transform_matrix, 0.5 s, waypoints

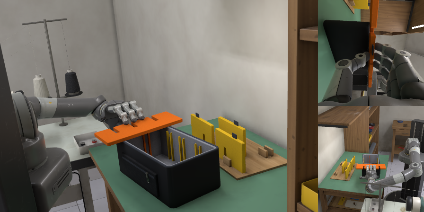R 490 -186 134, -75 -66 0, 0 0 100, 6, tips 0 -13 175, 30 15 178, 0 16 177, -30 16 178. Base. Camera -679 -479 559, 94 16 -30, 14 -99 -10
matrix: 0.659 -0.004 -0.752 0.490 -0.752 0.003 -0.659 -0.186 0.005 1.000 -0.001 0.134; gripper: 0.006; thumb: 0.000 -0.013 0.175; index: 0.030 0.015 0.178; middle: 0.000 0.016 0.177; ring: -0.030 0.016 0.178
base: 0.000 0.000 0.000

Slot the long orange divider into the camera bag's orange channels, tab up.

matrix: 0.657 -0.001 -0.754 0.486 -0.754 -0.005 -0.657 -0.191 -0.003 1.000 -0.004 0.187; gripper: 0.000; thumb: 0.000 0.012 0.161; index: 0.030 0.000 0.172; middle: 0.000 0.001 0.171; ring: -0.030 0.000 0.171
base: 0.000 0.000 -0.001
